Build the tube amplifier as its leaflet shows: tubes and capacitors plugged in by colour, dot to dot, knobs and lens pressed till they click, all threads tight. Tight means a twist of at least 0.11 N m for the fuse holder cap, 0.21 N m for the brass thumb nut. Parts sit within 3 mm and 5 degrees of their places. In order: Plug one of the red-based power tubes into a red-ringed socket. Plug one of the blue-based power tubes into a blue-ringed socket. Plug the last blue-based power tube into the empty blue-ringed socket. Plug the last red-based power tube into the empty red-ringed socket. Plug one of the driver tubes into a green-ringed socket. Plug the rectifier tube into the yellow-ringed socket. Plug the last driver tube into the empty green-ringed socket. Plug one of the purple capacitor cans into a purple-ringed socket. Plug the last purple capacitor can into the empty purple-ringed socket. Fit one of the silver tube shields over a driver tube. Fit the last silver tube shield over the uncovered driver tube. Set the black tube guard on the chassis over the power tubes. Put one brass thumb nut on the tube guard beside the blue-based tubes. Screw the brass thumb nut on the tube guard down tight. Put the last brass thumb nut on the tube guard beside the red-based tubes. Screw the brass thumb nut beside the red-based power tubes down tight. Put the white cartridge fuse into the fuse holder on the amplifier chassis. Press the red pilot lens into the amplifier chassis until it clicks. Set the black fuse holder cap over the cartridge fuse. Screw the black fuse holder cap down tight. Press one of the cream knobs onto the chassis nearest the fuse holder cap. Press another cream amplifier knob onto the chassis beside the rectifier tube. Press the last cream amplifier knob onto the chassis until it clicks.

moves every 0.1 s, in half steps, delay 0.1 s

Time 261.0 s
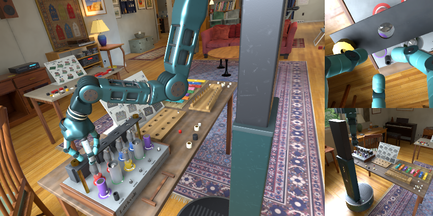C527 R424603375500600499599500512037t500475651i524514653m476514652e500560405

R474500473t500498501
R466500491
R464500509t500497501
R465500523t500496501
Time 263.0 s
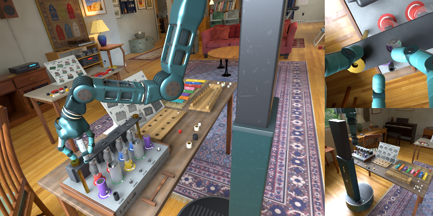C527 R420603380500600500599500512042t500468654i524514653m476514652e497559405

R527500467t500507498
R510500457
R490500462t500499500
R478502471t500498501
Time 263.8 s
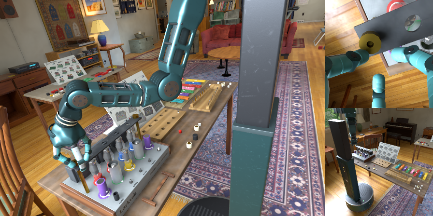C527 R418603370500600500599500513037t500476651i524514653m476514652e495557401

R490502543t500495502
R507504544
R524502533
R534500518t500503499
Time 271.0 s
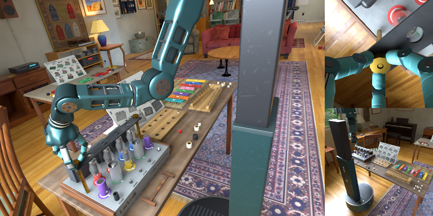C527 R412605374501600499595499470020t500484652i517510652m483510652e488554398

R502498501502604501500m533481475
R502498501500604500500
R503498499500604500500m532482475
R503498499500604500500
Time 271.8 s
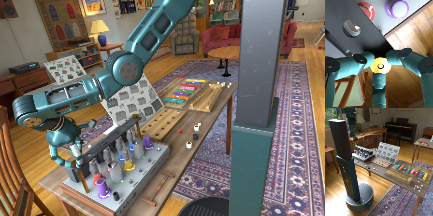C527 R412605375500600500477500403019t500484651i517510652m484509651e467535386

hold
hold
Rt500520489i472484481m526486483
Rt500507497i489494495m510495496
R501494498t500499500i501500500m499500500
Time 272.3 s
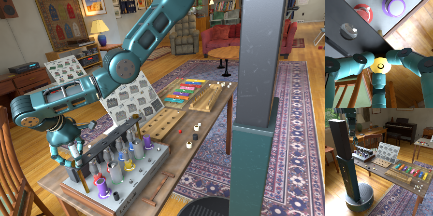C527 R412605375500600500474500404019t500484651i517510652m484509651e466533386

R501494498500492500500t500499500
R498498499500456500500t500499499i501501499m499501499
R498502499500416500500t500499499i501501499m499501499
R500504500500396500500t500495499i504502499m495503500
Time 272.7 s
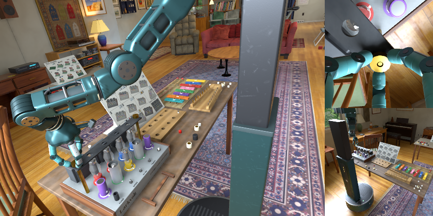C527 R412605374500600499487500401025t500481652i519511653m482510652e468536387

R500502500500392500500t500493500i504502500
R500500500500392500500t500493500i503502500m497502501
R502502501499392502500t500497501
R501502503499392502500
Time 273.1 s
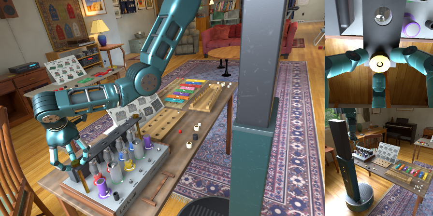C527 R412605374501600500561499421035t500474652i523513652m478513652e480548391

R501500503499392502500
R500500500500394500500
R500500500500400500500
R498500499499438502500i499500500
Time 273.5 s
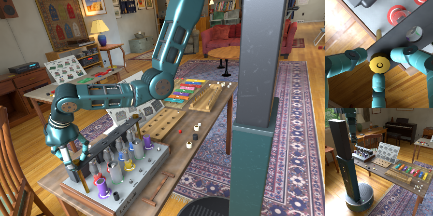C527 R412605374501600500599499490036t500474652i523513652m477513652e489554399

R499500502499478502500
hold
hold
hold
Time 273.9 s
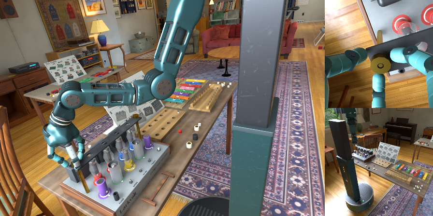C527 R412605374500600500598500518036t500474652i523513652m477513652e490555401

hold
R502502501
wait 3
Rt500505500i497498500m504498500
hold
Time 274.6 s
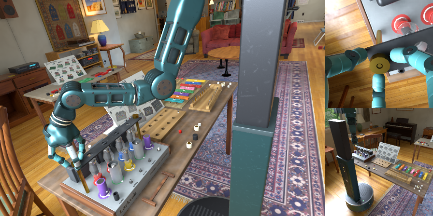C527 R412605374500600500599500517036t500474652i523513652m477513652e490556402

Rt500505500i496498500m504498500
Rt500505500i496498500m504498500
Rt500505500m504498500
Rt500505500i496498500m502499500
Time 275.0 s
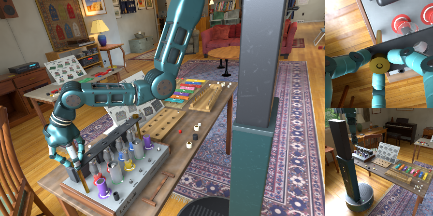C527 R412605374500600500599500517026t500480652i519511652m481511653e490556402

Rt500505498i494496497m507496497
Rt500516492i480489489m521488488
Rt500525484i469482477m532481476
Rt500524486i471483479m531482478
hold
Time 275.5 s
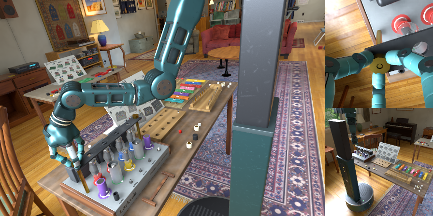C527 R412605374500600500598500517020t500483652i516509652m483510652e490556402

Rt500522487i472484480
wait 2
R503498499500544500500
R503498499500590500500
R503500499500608500500t500525485i469483477m533481475
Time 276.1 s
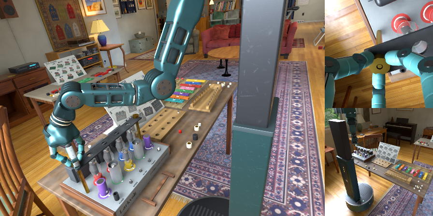C527 R412605374500600500600500505020t500484652i516509651m483510652e490555401

R503498499502610501500t500526484i468482476m535480473
R503498499502610501500
R503498499501610498500
R501498498501612498500
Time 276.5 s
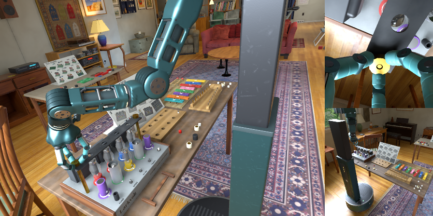C527 R412605374500600499573500432019t500484652i516509651m483510652e484550394

R501498498503604499500
R501498498502566501500
R500498500502526501500
R499498502501508498500
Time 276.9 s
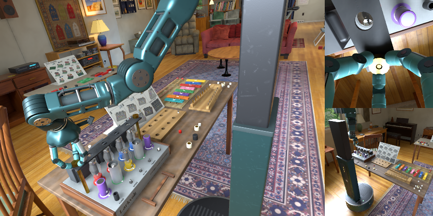C527 R413605374500600500516500401020t500483652i516509651m483510652e474542388

hold
hold
R501496503t500522488i475487483m526485482
Rt500508497i491495496m510494496
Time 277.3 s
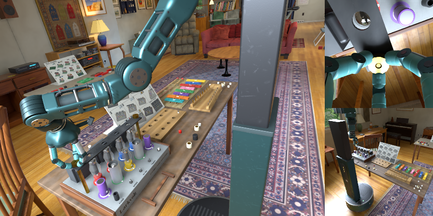C527 R413605374500600500514500401020t500482652i516509651m484509652e473541388

R501494503t500499500i501500500m499500500
R501492503m499501500
Rt500499499i501501499m499501499
R501492503t500499499i501501499m499501499
R500480507t500495500i504502500m497502500
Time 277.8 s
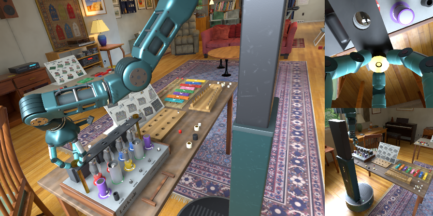C527 R413604374500600500513500401025t500480652i518510652m481511653e473541388

R502468515i505503500m496502499
R505468543t500496500i504502501m497502500
R510474573500502500500t500498500
R517488601
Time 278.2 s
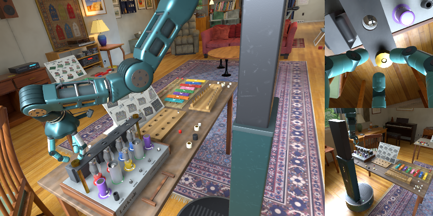C527 R413599379500600500512500401034t500475652i522513652m478513652e474543390

R519498616500502500500
R523508621
R526512620500502500500
R530516618
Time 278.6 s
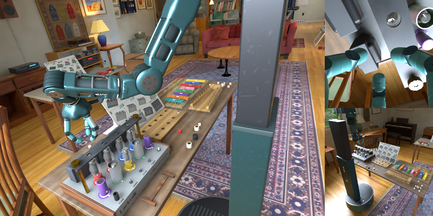C527 R417598402500600499511499401035t500474652i523513652m477513652e481551403

R534518616502504501500
R539518614
R543518614503504499500
R547520612
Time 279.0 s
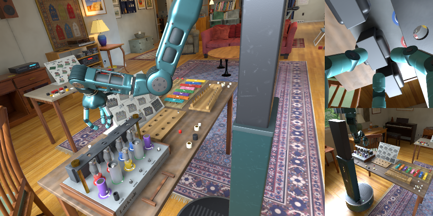C527 R424601428500600499509499400035t500474652i523513652m477513652e490557414

R551520610500504500500
R555518607500504500500
R557518607
R562520602503504499500
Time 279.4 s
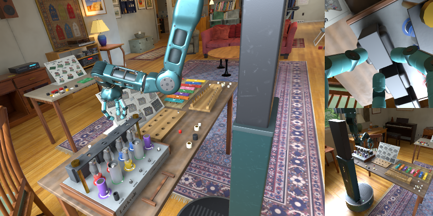C527 R435605452500600499506499400035t500474652i523513652m477513652e499560421

R566520600
R569518599502504501500
R574520598502504501500
R577520593
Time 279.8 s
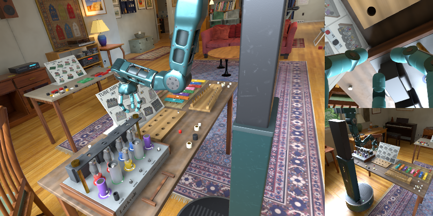C527 R449610474500600499504499400035t500474652i523513652m477513652e507562425

R581520590501504498500
R583518587
R585518584502504501500
R589522581
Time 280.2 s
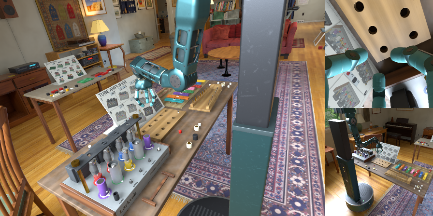C527 R467614494500600499501499400035t500474652i523513652m477513652e512562429

R591524578503502499500
R591530573503502499500
R591540570501504498500
R588552564
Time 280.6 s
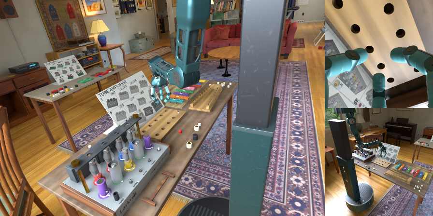C527 R486619511500600499499499400035t500474652i523513652m477513652e515561434

R581564555
R563570542503502499500
R542572527
R522562513
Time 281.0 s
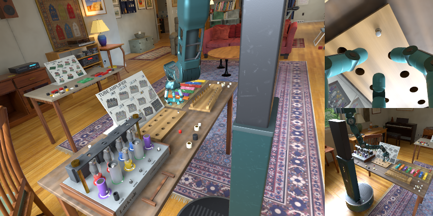C527 R504633523500600499497499400036t500474652i523513652m477513652e518559443

R507544504
R500522500
hold
R500500500
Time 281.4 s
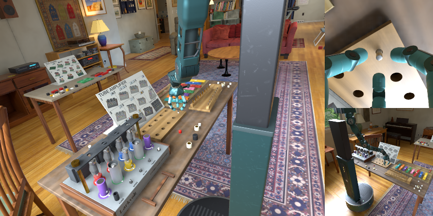C527 R507643525500600500497500400036t500474652i523513652m477513652e518557448

hold
R500502500t500502500i498499500m502499500
R499510502t500504500i496498500m504498500
R499518502t500504500
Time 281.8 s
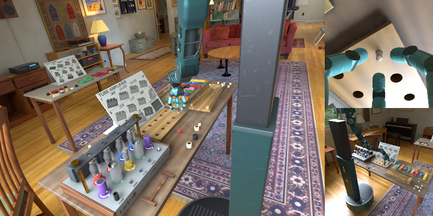C527 R507643525500600500497500400034t500475652i522513652m478513652e518557448

R500520500t500504500i496498500m504498500
R501518498t500504500i496498500m504498500
R500510500t500504500i496498500m504498500
R500504500t500504500i496498500m504498500
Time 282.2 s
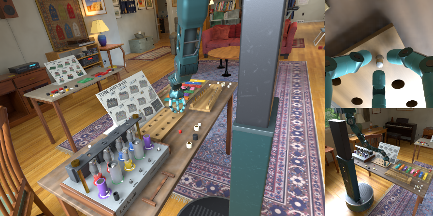C527 R507647525500600500497500400023t500480652i518510652m482510652e517556451

Rt500504500i496498500m504498500
Rt500504500i496498500m504498500
Rt500504500i496498500m504498500
Rt500504500i496498500m504498500
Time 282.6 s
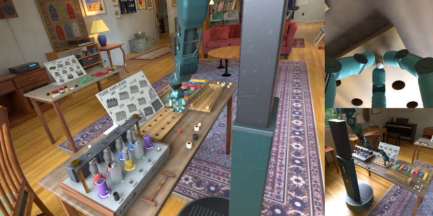C527 R507647525500600500497500400014t500485652i513508652m487508652e517556452

Rt500504500i496497500m504498500
R500498500t500504500i496497500m504498500
R500482500t500504500i499500500m500500499
R500462500t500502498i495497497m504497497
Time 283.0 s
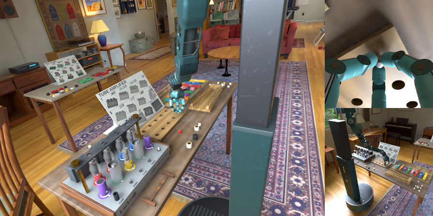C527 R507647525500600500497500400007t500489653i511506654m489506653e517556452

R497438493t500505496i491495494m509495494
R493420484499498502500t500507495i487493492m512493493
R484410460499496502500i489494493
R475410436498494499500t500507497m511494494
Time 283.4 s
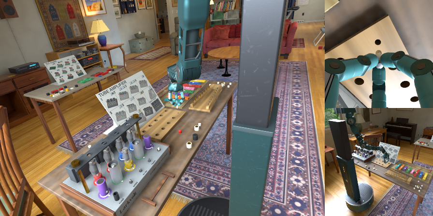C527 R506632523500600500498500400005t500490651i510506652m490506652e519559443

R465426414498494499500
R459444401498494499500
R455462392498492499500i489494494
R454474386497492501500
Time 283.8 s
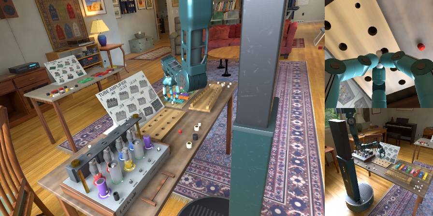C527 R498617504500600501502501400005t500490651i510506652m490506652e521563426

R454482386497492501500
R454488386498490499500
R454490386500490500500
R453492383499492502500
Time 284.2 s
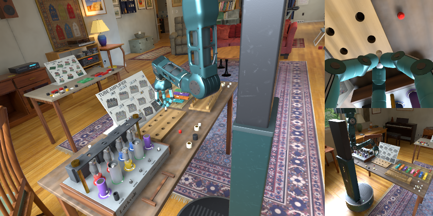C527 R488613479501600501509501400005t500490651i510506652m490506652e528564410

R452492385497492501500
R452492385497490501500
R452492385497490501500
R454492386497490501500
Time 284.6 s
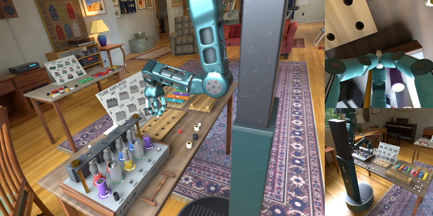C527 R478611454500600501516501401005t500490651i510506652m490506652e539562407

R451490387497490501500
R450490384497490501500
R450492384497490501500
R450492384497490501500
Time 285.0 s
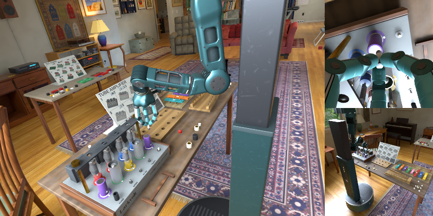C527 R469609430500600501523501403005t500490651i510506652m490506652e539563416

R450490384498490499500
R451490382498490499500
R451492382496488502500
R451494382495488504500
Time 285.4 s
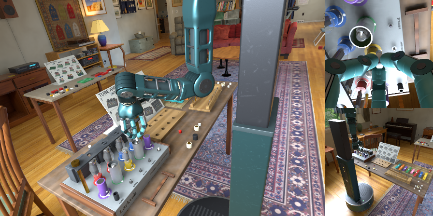C527 R458607405499600501530501405005t500490651i510506652m490506652e524564415

R451500382497488505500
R452508385498490503500
R455524389498494499500
R457540397499498495500
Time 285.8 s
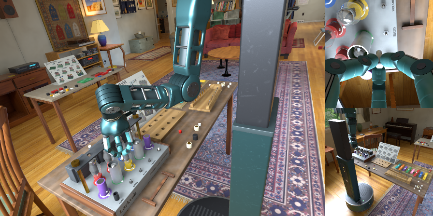C527 R448607380497600500538501407005t500490651i510506652m490506652e510562405

R467556419500500496500
R478566447499498497500
R489558472
R496544491
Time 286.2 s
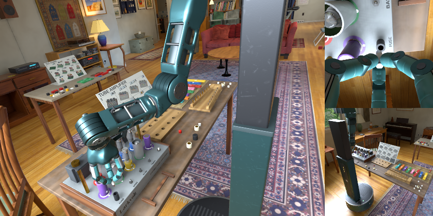C527 R442620365501600501539500408005t500490651i510506652m490506652e499557393

R500524500
hold
R500500500i488495494m511495495
Ri488495494m511495495
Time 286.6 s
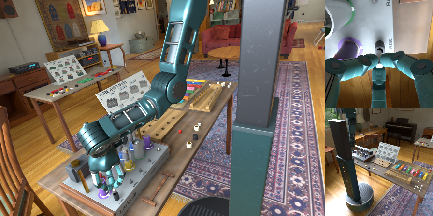C527 R442624364500600500539500408005t500490651i510506652m490506652e497556391

Ri488495494m511495495
Ri488495493
Ri488495493
R498498499i488495493
